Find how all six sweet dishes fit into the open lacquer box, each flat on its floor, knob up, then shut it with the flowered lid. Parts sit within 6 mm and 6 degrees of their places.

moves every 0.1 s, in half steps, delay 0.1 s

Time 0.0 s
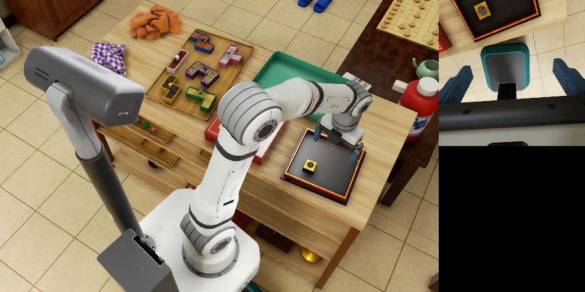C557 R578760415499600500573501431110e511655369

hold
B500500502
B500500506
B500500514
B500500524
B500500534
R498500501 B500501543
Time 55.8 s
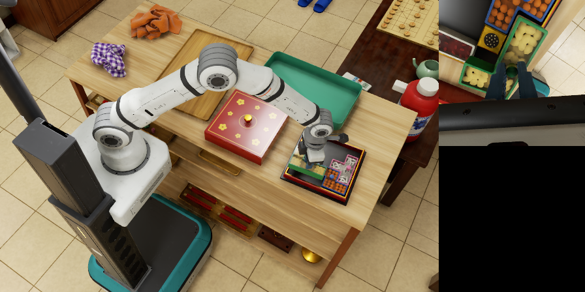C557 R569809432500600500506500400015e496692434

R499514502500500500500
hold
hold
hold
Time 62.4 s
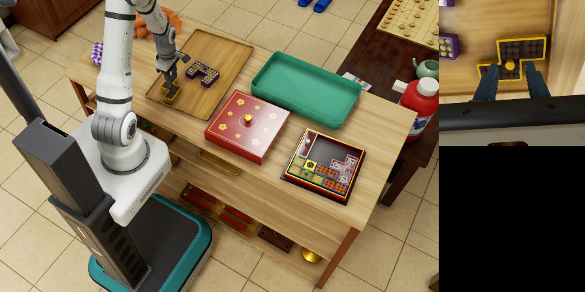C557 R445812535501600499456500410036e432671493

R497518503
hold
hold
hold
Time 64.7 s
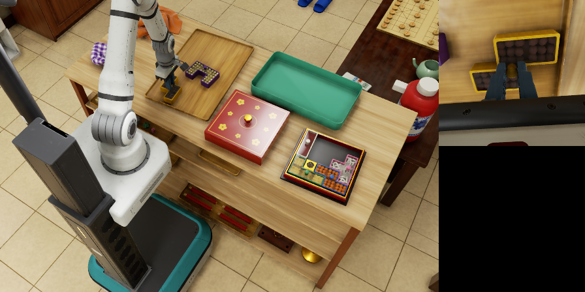C557 R443820537500600500455500411015e433675498

R520406489500508500500
R543410479500514500500
R569432464500518500500
R589460453500522500500
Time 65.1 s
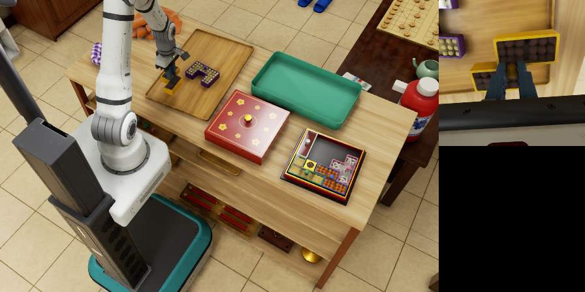C557 R447805535500600500450500413015e432667487

R598484449500522500500
R602496449498524499500
R604500449498526499500
R604500449499528498500
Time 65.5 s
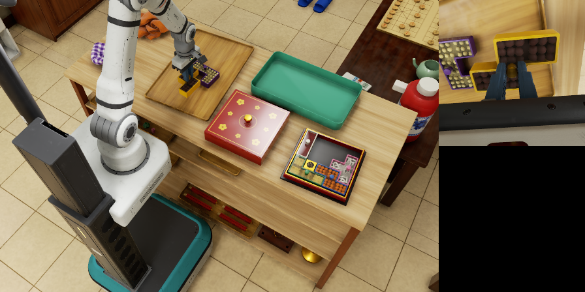C557 R469799523499600500435500424015e443664477

R602502449499528498500
R602502449501528498500
R602500449500528500500
R603500447498530499500
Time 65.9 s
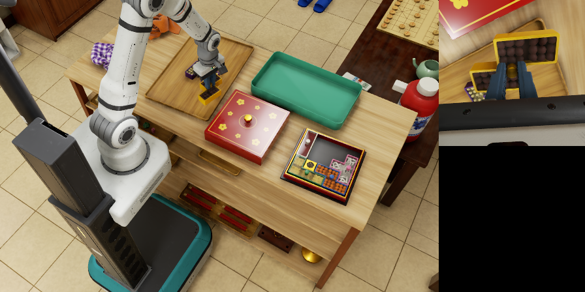C557 R487800514499600501423500437015e450665473

R603500447499530498500
R604502449499532498500
R604500449501532498500
R602502449500532500500
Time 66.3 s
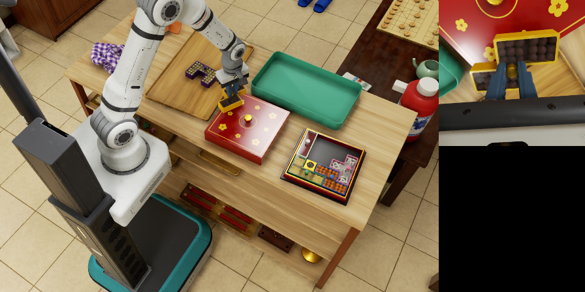C557 R511800502500600500409500458015e463669467

R602500449500532500500
R602500449498532499500
R602500449499532498500
R602500449499532498500
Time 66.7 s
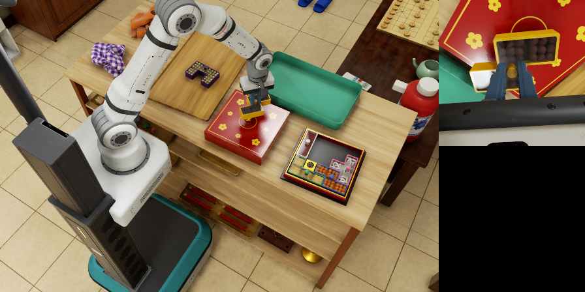C557 R532800491499600500402499479015e474675463

R602500449500532500500
R602500449500530500500
R601500448501530498500
R601498448501530498500
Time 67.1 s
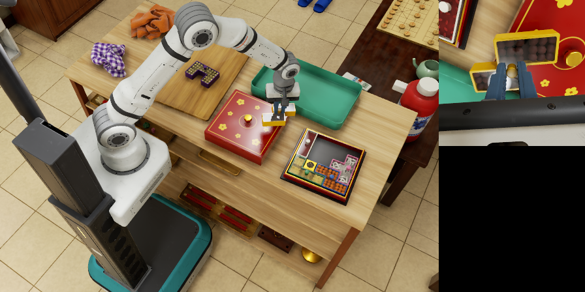C557 R553800481499600500400499501015e485683457

R601498448501528498500
R600498450498528499500
R600500450498526499500
R600500450500526500500
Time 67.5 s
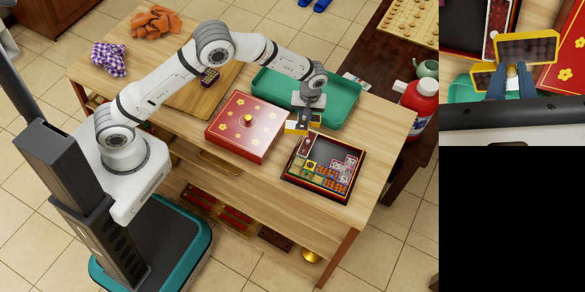C557 R573800470499600500402499522015e497695453

R601500448501526498500
R601506448501524498500
R599516452499522498500
R583534458499518498500
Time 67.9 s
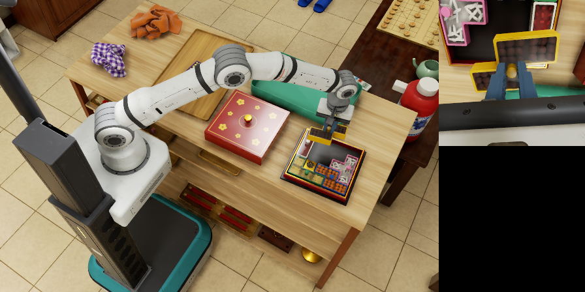C557 R591800461499600501407499537015e505709448

R558552471501514498500
R532556484501510498500
R514548496
R504530501
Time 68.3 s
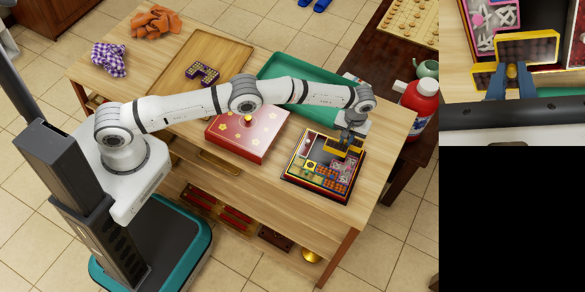C557 R604810454500600501412499547015e513732445

hold
hold
hold
R500500500
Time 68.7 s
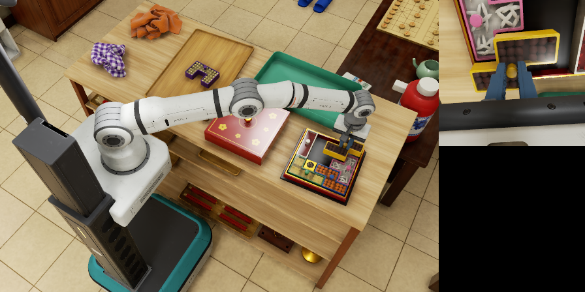C557 R605814454500600500412500547015e514734445

R500502500500498500500
R498504501
R498508501
R499510502
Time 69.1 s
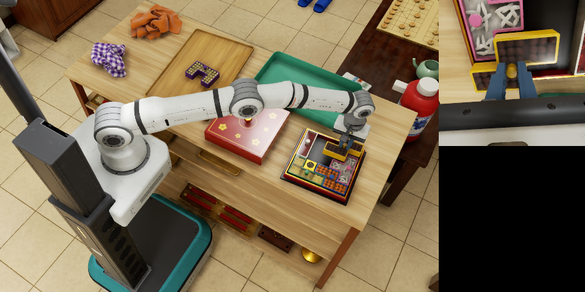C557 R604815454500600500411500546015e514735445

R500512500
R500510500
R500508500
R500510500
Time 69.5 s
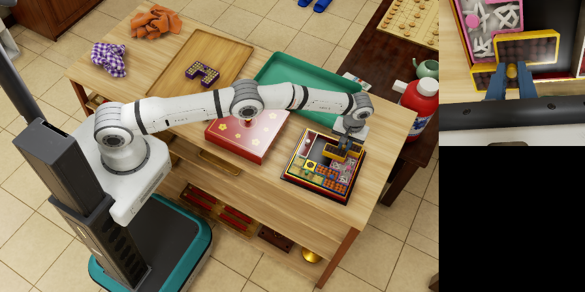C557 R604817454500600500411500546015e514736446

R500512500
R500512500
R500510500
R500510500
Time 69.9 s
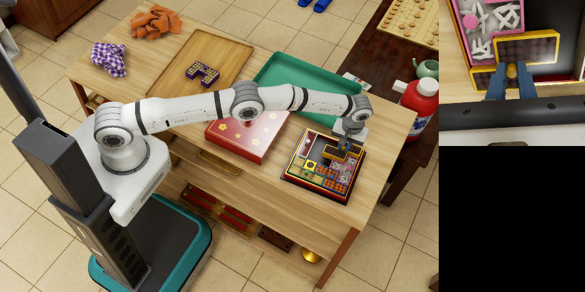C557 R604820454500600500411500546015e514738446

R500510500
R500512500
R500510500
hold
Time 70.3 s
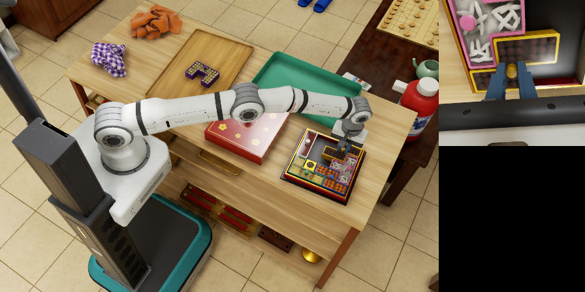C557 R604822454500600500411500546015e515739446

hold
R500500500500500500521
hold
hold
hold
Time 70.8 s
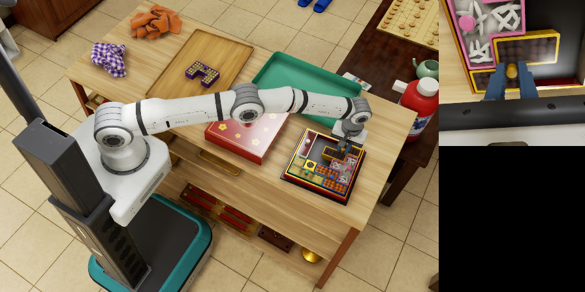C557 R604823454500600500411500546021e515740446

hold
hold
R496488501
R492462506
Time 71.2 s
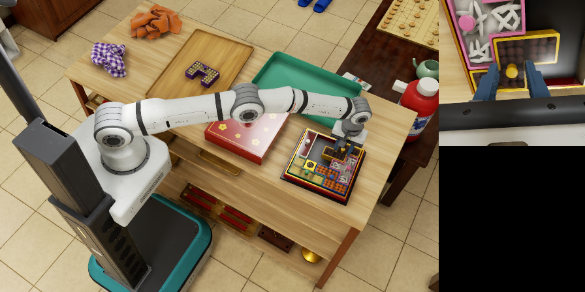C557 R604823454500600500411500546036e515740446

R475446522500498500500
R447456547500494500500
R423476565500490500500
R412488572500490500500
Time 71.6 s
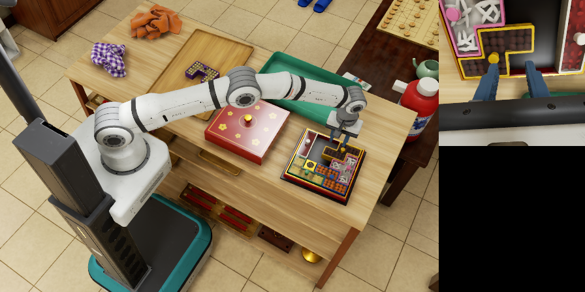C557 R595814463500600500410500543036e509719450

R410496572499490502500
R410498572499488502500
R412500574499488502500
R412498574502488501500
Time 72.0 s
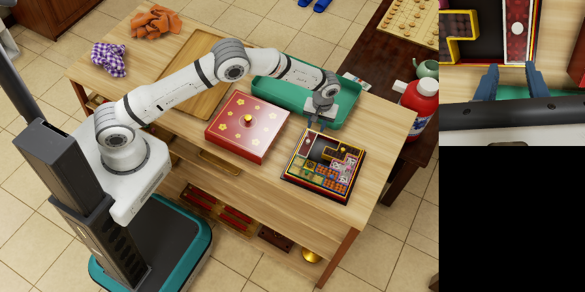C557 R579813476500600500407500536036e503707456

R412500572502486501500
R412500572500486500500
R412500572499486502500
R412500574499486502500
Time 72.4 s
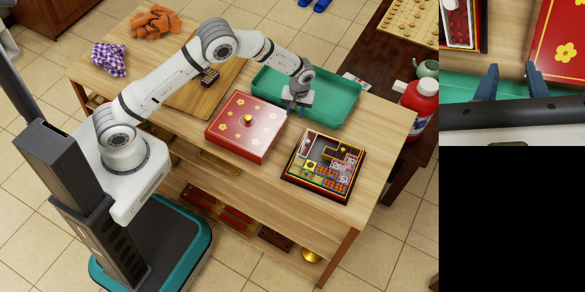C557 R561813491501600500404501528036e494696464

R412498572501486502500
R412500572502486501500
R412500572500486500500
R412500574500486500500
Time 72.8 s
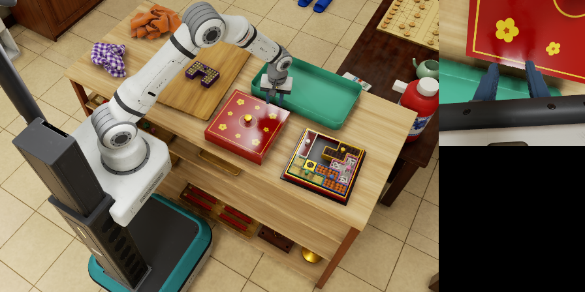C557 R543813506500600500402500518036e485690473

R412498574499486502500
R412498572501486502500
R412498572502486501500
R412500574500486500500
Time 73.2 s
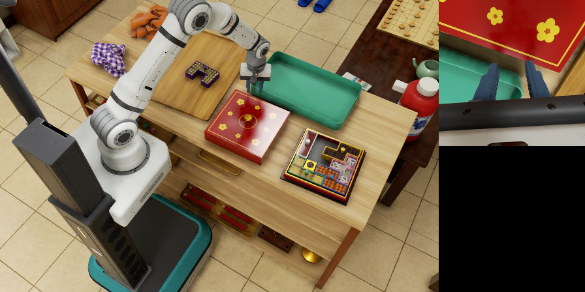C557 R525813521500600500400500508036e476686481

R412500574500486500500
R412500574500486500500
R412500572502488501500
R410498572501488502500
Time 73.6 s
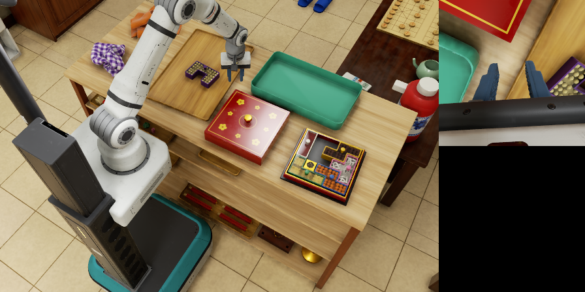C557 R507813537500600500400500498036e466684490

R412500572499488502500
R412500572500488500500
R415502569500490500500
R426502562502492501500
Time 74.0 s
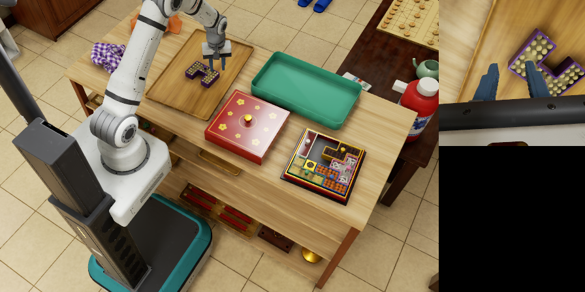C557 R489813552500600500401500489036e457685498

R442506548
R462510531502496501500
R478512517
hold
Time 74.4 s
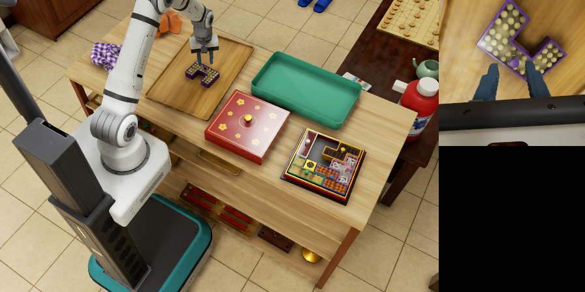C557 R478815561500600500401500486036e450687504

hold
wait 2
R500500500
R500508500
R500524500
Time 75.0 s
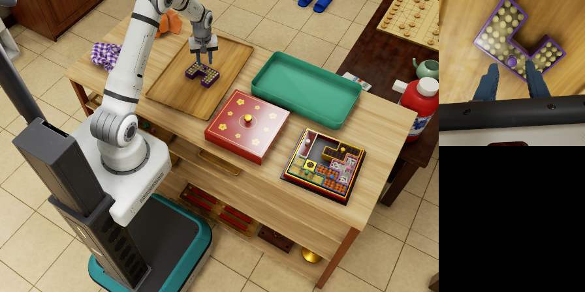C557 R478815561500600500401500486036e450687505

R500536500
R501536498498500501500
R501524498
R500510500500500500500
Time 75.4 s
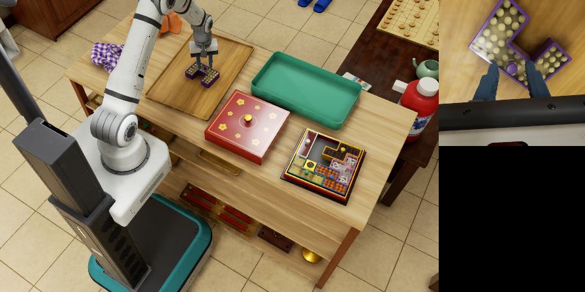C557 R478821561500600500401500486036e451691507

hold
R498500499
hold
R501500498500500500464
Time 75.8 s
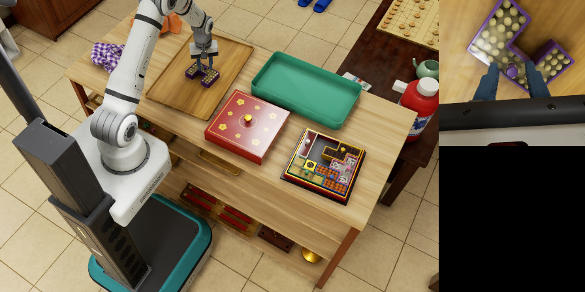C557 R478823561500600500401500486036e451692508

hold
hold
hold
hold
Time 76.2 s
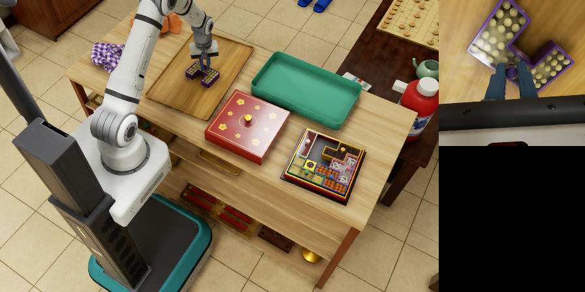C557 R478823561500600500401500486016e451692508

hold
R498486499
R498458499
R506426495500496500500
R515404486500490500500
